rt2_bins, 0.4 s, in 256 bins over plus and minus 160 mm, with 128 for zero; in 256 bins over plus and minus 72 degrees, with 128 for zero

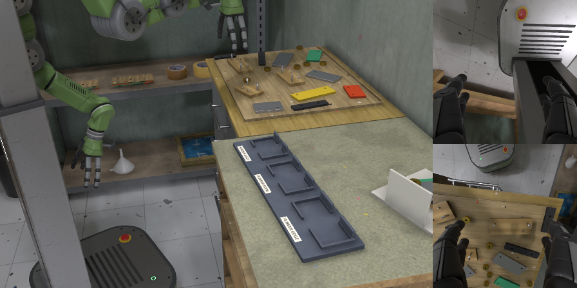R 590 -2 984, -1 -1 -100, 26 97 -1, 126, tips 18 -77 145, 18 76 146, -18 76 146, -18 -76 146. L 60 190 552, -42 0 -91, 0 -100 0, 126, tips 18 74 147, 18 -74 147, -18 -74 147, -18 74 147. Base. Camera -245 -1261 1465, 44 74 -50, 84 -54 -5

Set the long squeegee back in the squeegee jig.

0 150 133 97 129 128 127 0 128 128 128 128 128 128 128 128 128 128 128 128 128 128 128 128 128 128 0 128 128 128 128 128 128 128 128 128 128 128 128 128 128 128
